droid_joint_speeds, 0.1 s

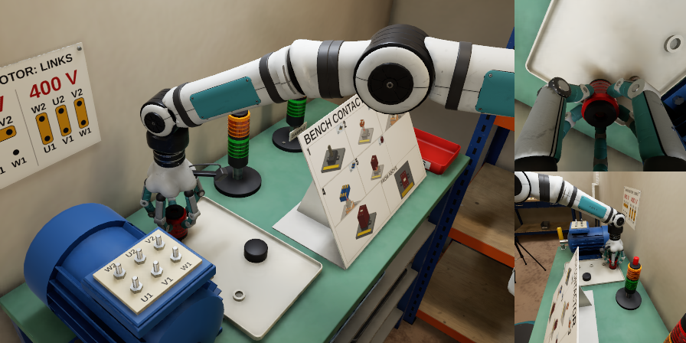R joints -17 84 35 0 61 -56, 758 217 58, 0 0 -100, 28 96 0, 42, tips 0 -28 146, 27 -8 146, 17 24 146, -17 25 146, -28 -9 146. Torso joints 807. Camera 191 695 737, 48 -64 -61, -78 -62 4

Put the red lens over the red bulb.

[0.07, -0.40, 0.42, 0.00, -0.02, -0.11, 0.83, 0.000, 0.000, 0.000, -0.003, -0.005, 0.011, 0.000, 0.000, 0.000, 0.000, 0.000, 0.000, 0.000, 0.000, 0.000, 0.000]
